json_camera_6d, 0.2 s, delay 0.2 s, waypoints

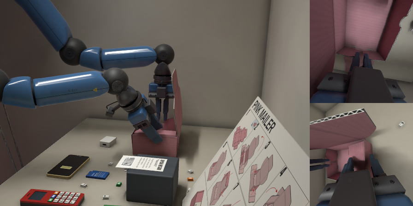R 7 91 1126, 52 68 51, -1 61 -79, 50. L 26 49 1324, -2 98 22, -99 -5 12, 14. Base. Camera 1233, 3 -97 -24
{"right": {"position": [0.007, 0.091, 1.126], "rotation": [0.851, -0.408, -0.330, -0.015, 0.611, -0.792], "gripper": 0.050}, "left": {"position": [0.026, 0.049, 1.324], "rotation": [-0.126, 0.214, -0.969, -0.992, -0.051, 0.117], "gripper": 0.014}, "base": [0.000, 0.000, 0.000]}

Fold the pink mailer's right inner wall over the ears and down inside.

{"right": {"position": [0.011, 0.098, 1.131], "rotation": [0.818, -0.483, -0.312, -0.045, 0.488, -0.872], "gripper": 0.050}, "left": {"position": [0.025, 0.055, 1.325], "rotation": [-0.118, 0.218, -0.969, -0.993, -0.048, 0.110], "gripper": 0.015}, "base": [0.000, 0.000, 0.001]}
